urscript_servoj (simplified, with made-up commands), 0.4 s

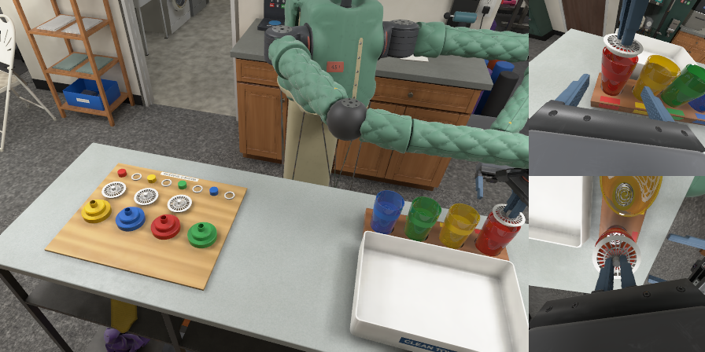R joints 92 -4 -90 62 -89 91 -23, 858 276 197, 0 0 -100, -100 1 0, 13. L joints 96 73 -117 124 -3 -27 -89, 766 319 153, 85 -39 -34, -42 -91 0, 92. Torso joints 738. Base. Camera 1441 -554 987, -73 14 -67, 18 98 1
right: servoj([1.6031, -0.0665, -1.5661, 1.0809, -1.5481, 1.5831, -0.4101])
right: rq_move(226)
left: servoj([1.6838, 1.2696, -2.0399, 2.1694, -0.0463, -0.4642, -1.5537])
left: rq_move(42)
set_torso([0.738])
set_base([0.000, 0.000, 0.0000])

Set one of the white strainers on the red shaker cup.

right: servoj([1.5832, -0.0655, -1.5787, 1.0829, -1.5608, 1.5630, -0.4094])
right: rq_move(235)
